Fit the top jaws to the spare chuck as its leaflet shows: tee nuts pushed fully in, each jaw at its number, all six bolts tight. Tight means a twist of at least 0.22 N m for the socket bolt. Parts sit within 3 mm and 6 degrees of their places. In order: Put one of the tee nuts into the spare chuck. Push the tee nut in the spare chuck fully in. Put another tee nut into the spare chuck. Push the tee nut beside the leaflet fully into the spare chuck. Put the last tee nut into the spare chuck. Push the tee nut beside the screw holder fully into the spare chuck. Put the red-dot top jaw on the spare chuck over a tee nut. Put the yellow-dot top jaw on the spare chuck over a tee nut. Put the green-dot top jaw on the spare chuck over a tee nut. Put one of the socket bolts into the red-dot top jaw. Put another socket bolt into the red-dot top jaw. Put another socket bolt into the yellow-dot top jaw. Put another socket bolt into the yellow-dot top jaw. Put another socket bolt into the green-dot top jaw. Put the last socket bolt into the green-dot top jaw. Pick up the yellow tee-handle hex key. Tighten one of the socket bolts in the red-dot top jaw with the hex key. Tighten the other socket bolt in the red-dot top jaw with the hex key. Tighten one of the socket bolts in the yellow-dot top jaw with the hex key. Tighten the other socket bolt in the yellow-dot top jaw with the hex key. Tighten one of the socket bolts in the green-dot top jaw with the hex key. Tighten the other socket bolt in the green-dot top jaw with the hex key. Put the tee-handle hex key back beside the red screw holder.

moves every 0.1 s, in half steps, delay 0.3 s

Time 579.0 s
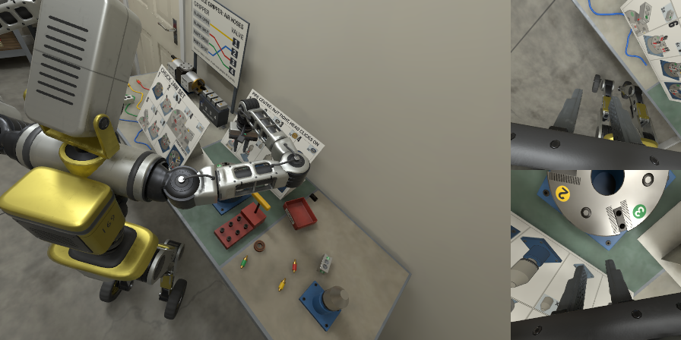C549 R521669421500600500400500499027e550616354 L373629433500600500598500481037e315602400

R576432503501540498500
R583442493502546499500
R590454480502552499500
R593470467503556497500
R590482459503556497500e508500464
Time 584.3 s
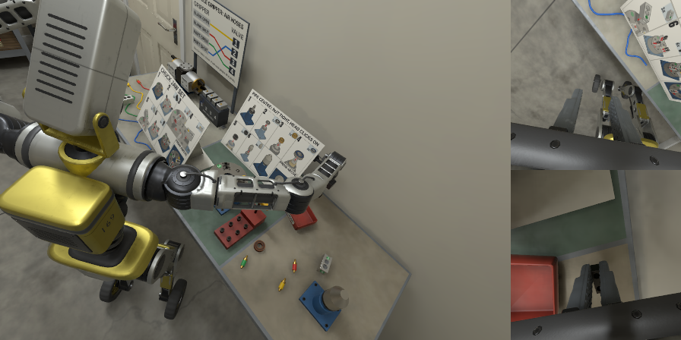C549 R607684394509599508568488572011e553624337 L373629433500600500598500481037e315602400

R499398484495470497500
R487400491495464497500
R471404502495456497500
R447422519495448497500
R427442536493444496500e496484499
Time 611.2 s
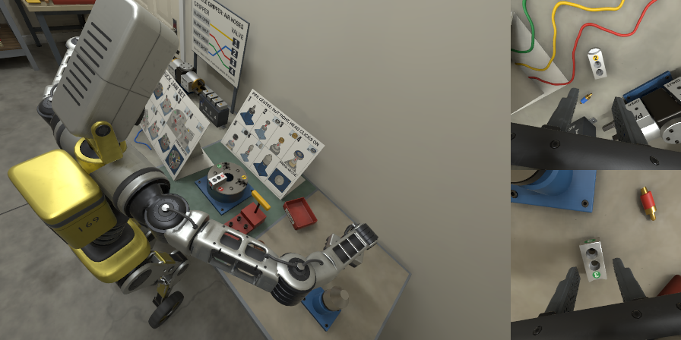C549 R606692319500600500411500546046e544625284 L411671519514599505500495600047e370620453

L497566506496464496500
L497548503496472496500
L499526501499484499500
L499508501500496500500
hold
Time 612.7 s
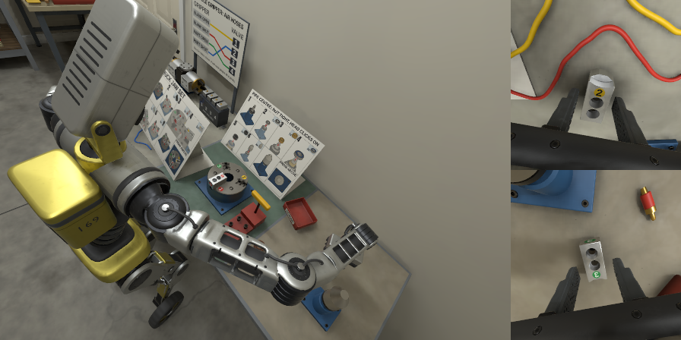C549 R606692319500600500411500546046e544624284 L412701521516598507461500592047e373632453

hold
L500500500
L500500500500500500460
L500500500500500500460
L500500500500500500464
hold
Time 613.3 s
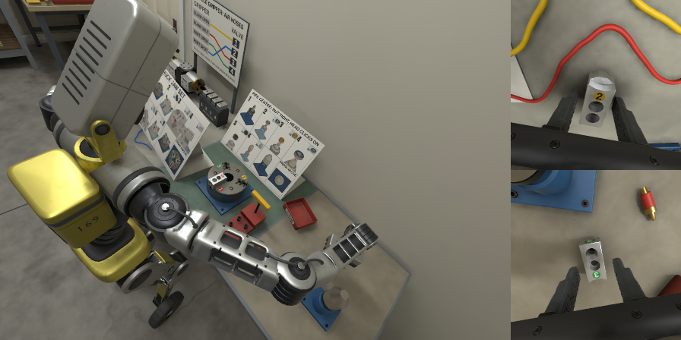C549 R606692319500600500411500546046e544624284 L411702521516598507461500592031e373633453

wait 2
L497472497
L494440497
L496414496
L499400493
L502392493
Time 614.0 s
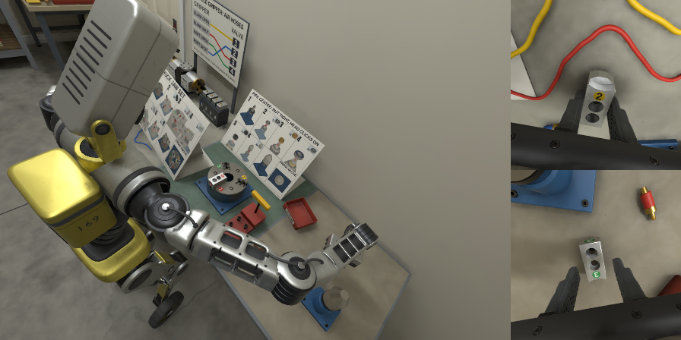C549 R606692319500600500411500546046e544624284 L411693521516598507461499592031e371630453

L502392493e496456498
L504392493e503452497
L504392493
L503392492
L503392492
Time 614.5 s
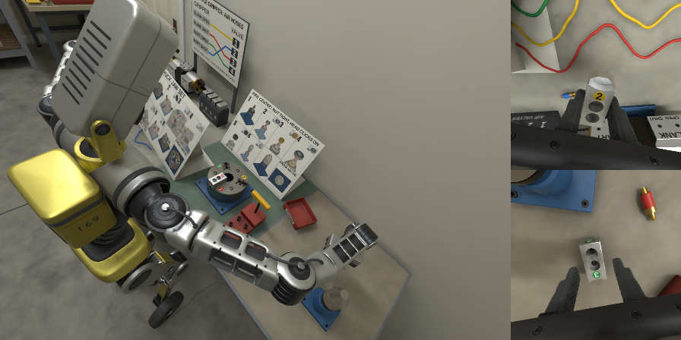C549 R606692319500600500411500546046e544624284 L411664519516598507461500592031e368619452

L509394486500502500500
L519400476499504501500
L535414458499506501500
L550432442500510500500e497470491
L558458428500514500500e487480493
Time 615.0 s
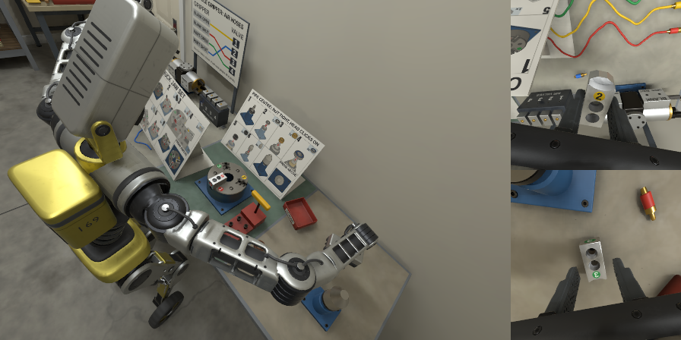C549 R606692319500600500411500546046e544624284 L413637515516598506462500593031e373607451

L566478421500514500500e490492496
L570494420499514501500e499498499
L573500417497516500500e506498500
L573502417499516499500
L573502417499516499500
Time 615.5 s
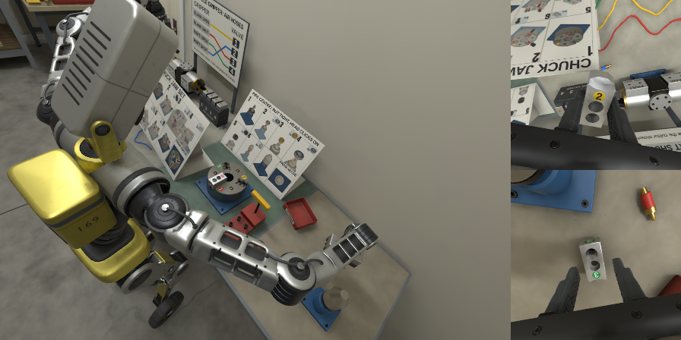C549 R606692319500600500411500546046e544624284 L430627496516599505473499596031e372603450

L573502417497516500500
L571502418500516500500
L571502418500516500500e537486501
L571502418499514499500e544482500
L571502418499514499500e548484498
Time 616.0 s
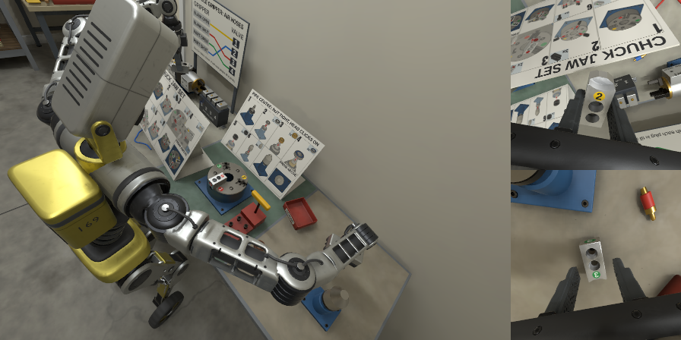C549 R606692319500600500411500546046e544624284 L451627470516599502490499599031e378602451

L571502418500516500500e555486497
L571500418500516500500e561486494
L571500418499516499500e562486490
L570502420499516499500e567486486
L570500420499514499500e570488483
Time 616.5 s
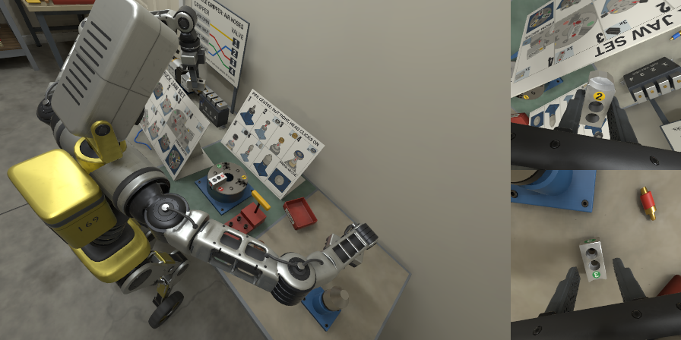C549 R606692319500600500411500546046e544624284 L469628450516599500503499600031e392597450

L571500418499514499500e573488478
L571502418500516500500e576490472
L570506420501516499500e574492468
L570512420500514497500e572496465
L567524422499512499500e570504464
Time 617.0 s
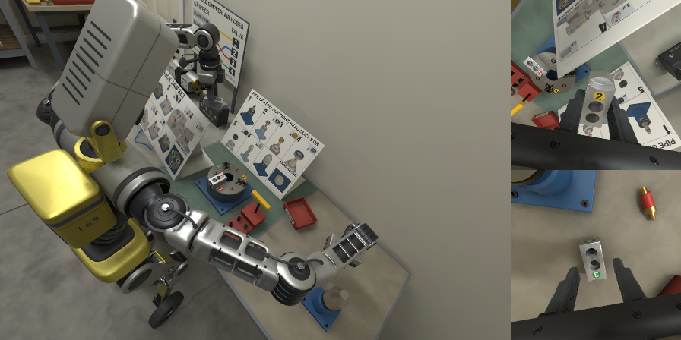C549 R606692319500600500411500546046e544624284 L491628424516599497519500598031e413594444

L564538428499510499500e567512463
L557556435500508500500e559522469
L550572442501506499500e553532474
L544582450e544538480
L536588457e537536481
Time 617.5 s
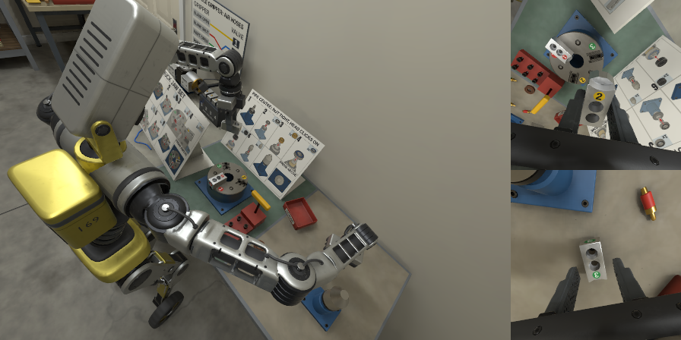C549 R606692319500600500411500546046e544624284 L507637406516599495529500596031e432596434

L533592463e539542480
L532594464e536546480
L531592465e533544477
L528586468499500499500e532544475
L518570478e520536484
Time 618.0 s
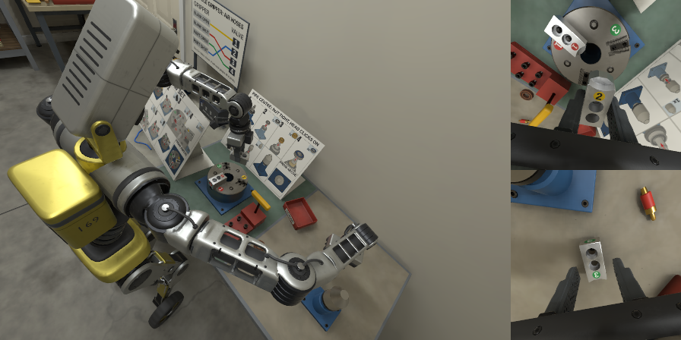C549 R606692319500600500411500546046e544624284 L517662393516599495530500595031e443608427

L509550489
L503524497
L500506500
hold
hold
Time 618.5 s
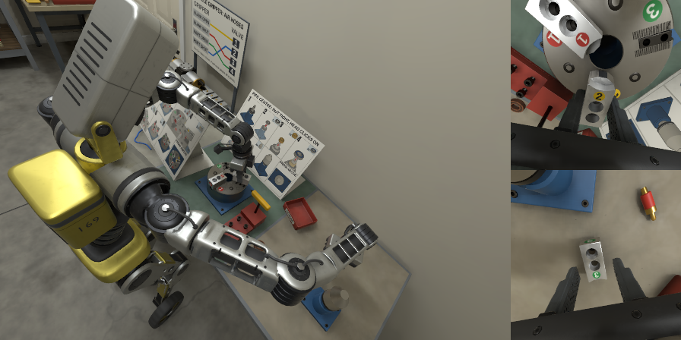C549 R606692319500600500411500546046e544625284 L522679388517598495530500595031e448616423

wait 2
L500502500
L499506501
L497508500499500499500
L499508499
L500508500
L500506500
L500504500
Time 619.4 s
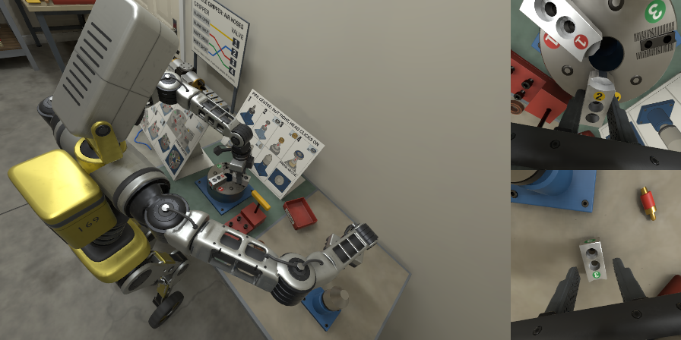C549 R606692319500600500411500546046e544625284 L521681388518598494530500595031e448617424

L500502500
L500502500
hold
hold
L500500500
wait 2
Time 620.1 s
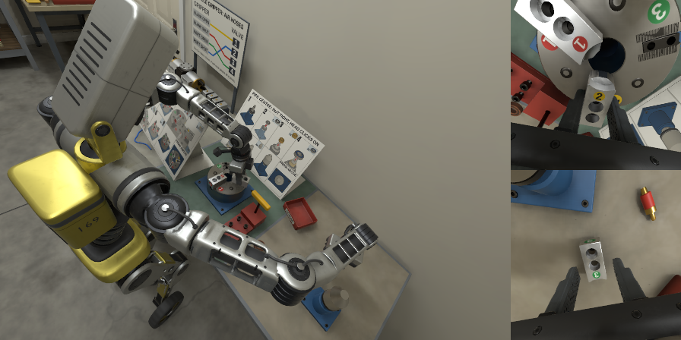C549 R606692319500600500411500546046e544625284 L522682388518598494530500595031e448618424

hold
L500500500500500500512
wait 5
R504516502501504499500
R507530502501506499500
R504534502500504500500
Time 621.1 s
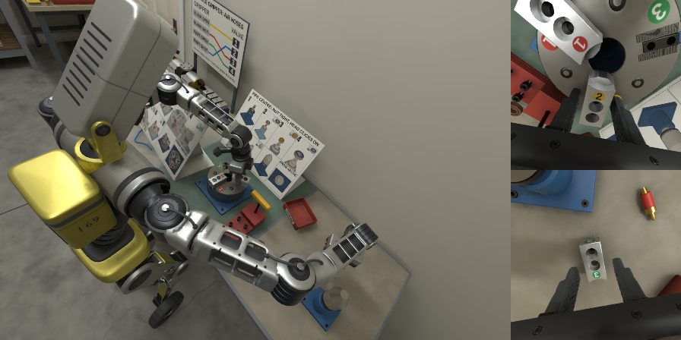C549 R606692319500600500411500546046e544625284 L522682388518598494530500595043e448618424

R501532501
R500530500
R501526499
R500516500
hold
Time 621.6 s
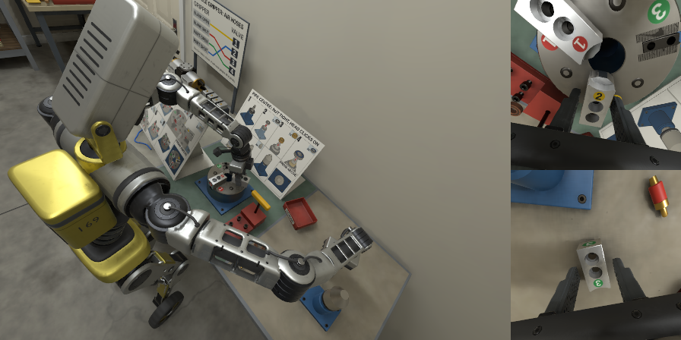C549 R607700319500600500412500548046e545627286 L522682388518598494530500595043e448618424

hold
hold
R500500500500500500460
R500500500500500500460
R500500500500500500470
hold
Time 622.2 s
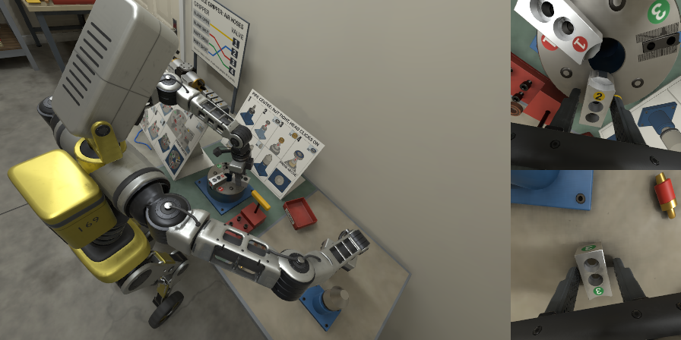C549 R607702319500600500412500548030e545627287 L522682388518598494530500595043e448618424

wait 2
R501472501500498500500 L493474501
R498442504500490500500 L482448504
R494420511500470500500 L452440504501500501500
R488414520500450500500 L425442505503500506500
R481416526500440500500 L412442506501500507500e450454540
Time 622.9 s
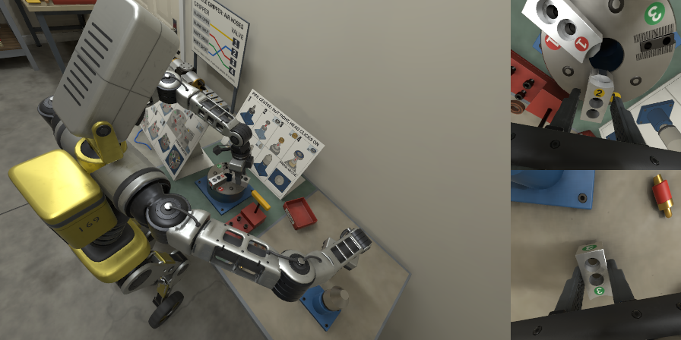C549 R607694320500600500410500543031e545626285 L518675389518598494530500595043e447615425

R474426530499438501500 L408442505501500507500e444452537
R465436536499438501500 L406444506501500507500e441456534
R457446541500440500500 L406446509501500507500e438462531
R448456544500440500500 L406448517503500509500e434468532
R439464549500438500500 L403454526503500509500e428476532
